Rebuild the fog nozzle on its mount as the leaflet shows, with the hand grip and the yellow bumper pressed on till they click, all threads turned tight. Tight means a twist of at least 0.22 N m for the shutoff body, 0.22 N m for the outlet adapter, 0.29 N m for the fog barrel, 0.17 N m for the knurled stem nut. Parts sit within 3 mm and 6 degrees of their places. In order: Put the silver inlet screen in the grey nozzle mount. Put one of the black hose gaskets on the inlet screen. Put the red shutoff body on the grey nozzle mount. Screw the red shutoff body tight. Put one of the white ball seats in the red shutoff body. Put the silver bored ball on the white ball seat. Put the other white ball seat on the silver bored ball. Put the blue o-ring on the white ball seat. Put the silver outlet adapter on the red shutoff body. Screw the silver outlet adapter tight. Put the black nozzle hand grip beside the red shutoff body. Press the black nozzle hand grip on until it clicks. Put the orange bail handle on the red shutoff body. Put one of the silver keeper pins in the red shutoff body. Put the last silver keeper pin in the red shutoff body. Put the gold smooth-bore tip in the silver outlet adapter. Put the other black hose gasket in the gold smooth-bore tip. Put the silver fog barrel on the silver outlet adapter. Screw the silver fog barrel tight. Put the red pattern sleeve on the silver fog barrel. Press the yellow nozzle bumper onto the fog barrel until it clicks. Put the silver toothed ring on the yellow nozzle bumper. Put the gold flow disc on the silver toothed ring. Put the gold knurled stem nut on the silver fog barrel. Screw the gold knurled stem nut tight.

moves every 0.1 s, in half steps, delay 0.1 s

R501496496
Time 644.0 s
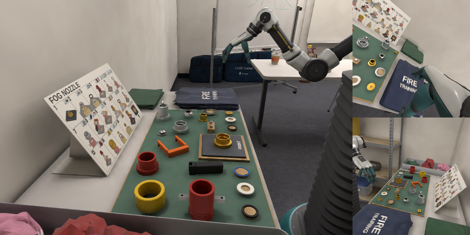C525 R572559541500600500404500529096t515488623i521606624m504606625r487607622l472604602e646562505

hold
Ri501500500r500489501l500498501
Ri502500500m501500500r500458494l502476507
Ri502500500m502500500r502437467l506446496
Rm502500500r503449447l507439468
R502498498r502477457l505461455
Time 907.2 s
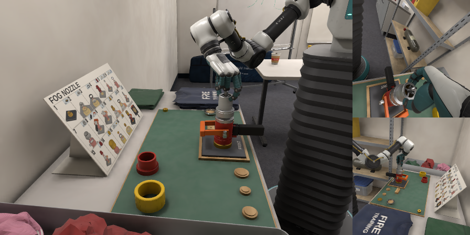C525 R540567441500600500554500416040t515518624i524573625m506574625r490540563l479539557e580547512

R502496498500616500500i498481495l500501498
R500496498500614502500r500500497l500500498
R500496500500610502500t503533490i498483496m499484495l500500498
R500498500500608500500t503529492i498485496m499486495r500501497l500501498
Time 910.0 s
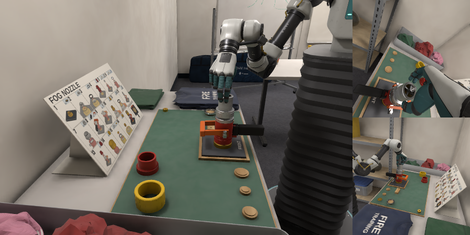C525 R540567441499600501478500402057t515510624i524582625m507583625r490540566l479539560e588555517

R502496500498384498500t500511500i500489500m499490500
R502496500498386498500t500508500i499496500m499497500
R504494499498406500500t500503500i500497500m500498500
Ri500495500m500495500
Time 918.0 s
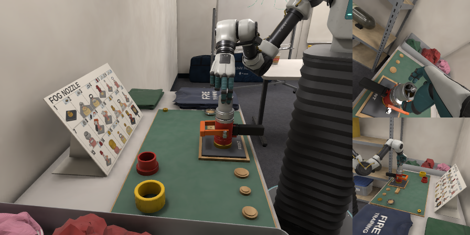C525 R540568441499600501498501400057t515511625i524583626m507582625r490541566l478539559e585552517

R502496500498386498500t500512500i500488500
R502494500498406498500t500504500i499498500m500498500
Rt500513497i499498499m500497498r500500498l501500499
R504496499500490500500t501526493i499491497m499491496r500500497l501500497
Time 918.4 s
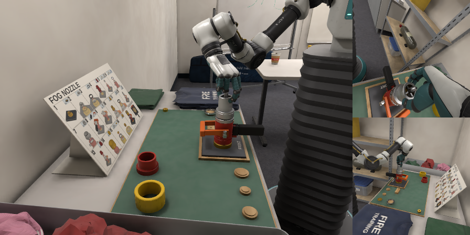C525 R541568441500600499564500423045t516516625i524575626m507576626r490541566l478539559e579545507

R504496501500508500500t502535489i499485496m499486495
R504494499500530500500t502533490i499487497r500500497l500500497
R503496497502570500500t503535488i498483496m500483495r500500497
R503496497502602500500t503535489l500501498
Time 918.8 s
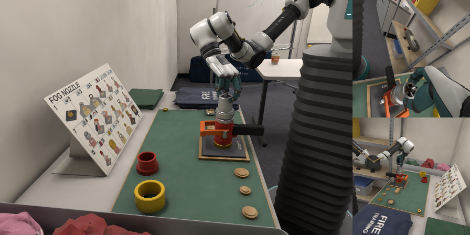C525 R540568441500600500554500416040t515519624i524574625m506574624r490540562l479539556e580547512

R503496497500616502500r500500497l501501498
R500496498500616502500l501501498
R500496498500614502500t504534490i498485497m500485496r500501497l500501498
R500496498500612500500t504531491i498487497m500486496l500500498
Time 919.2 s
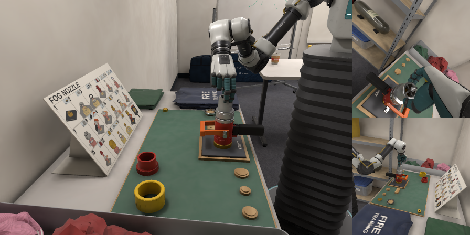C525 R540568441500600501480501402040t515519624i524573625m506574624r490541559l479540553e592557516

R500496500500610502500t504530492l500501498
R498496500500610502500t504528492i498488497m499487496r499501499l500501499
R500496500500612502500t503527493i498488498r499501499
R500496502502612500500m500488497
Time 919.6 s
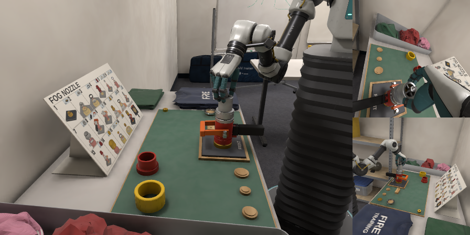C525 R540568441500600500418500442040t516519624i524573625m506574625r490542557l479542551e610563499

R500496502502616500500t502528492r500501499
R500496502502620500500
R502496502502618502500
R501496504502612502500t502529492i499487497m500487496
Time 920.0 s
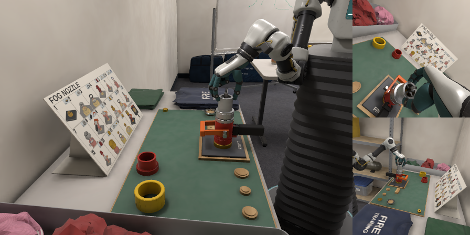C525 R540568441501600500402501519040t517519624i523574625m506574625r490543556l478542551e615558481

R501496504502576500500
R502496502502534500500
hold
hold
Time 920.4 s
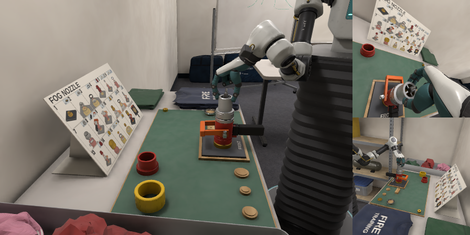C525 R540568441500600501420499560040t516519624i524573625m507574625r490543556l478542551e613553476

R502494502498496500500t501523494i498490498m499490497
R502494502500492500500t500509498i499496499m500496499
R502494502500490500500t500499500i500501500m500501500
R502494502500484500500t500498500i500503500m501503500
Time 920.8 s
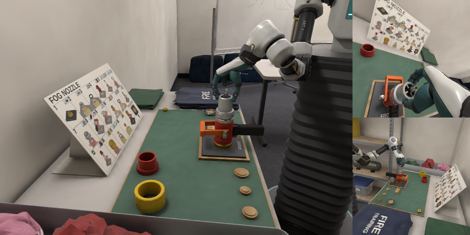C525 R540568441500600501418500558041t517517624i524573625m506574625r490543556l478542551e613554476

R502496500498454500500t499496500i500505500m500505500
R502496500500422500500t498493500i500508500m500509500r500499504l500500502
R504496501500404500500m500506500l500499503
R504496499500402500500t499497500r500497504
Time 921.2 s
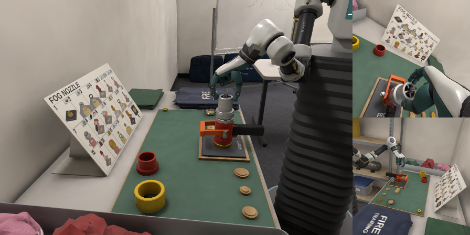C525 R540568441500600501403500523055t516511624i524580625m506581625r490542558l478542552e616559484

R502498498498402500500t499501500r500499505l501498505
R502496498500402502500r500499505l500499503
R502496498500400502500r500500504l500500503
R505496497500400500500l500500502
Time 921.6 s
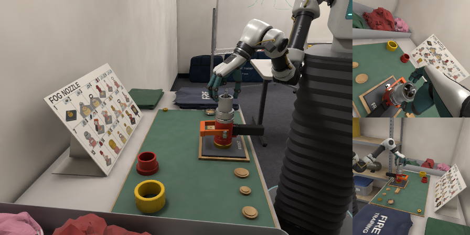C525 R540568441499600501410500456057t515511624i524582625m507582625r490540564l478540557e609563499

R504496499498402498500r500500501
R506496499498402498500t500506500i500494500m500495500r500500501l501499502
R504496499498402498500t500503500i500498500m500499500
R504496499498410500500t501514498i499493499m499494499r500500499l500500499
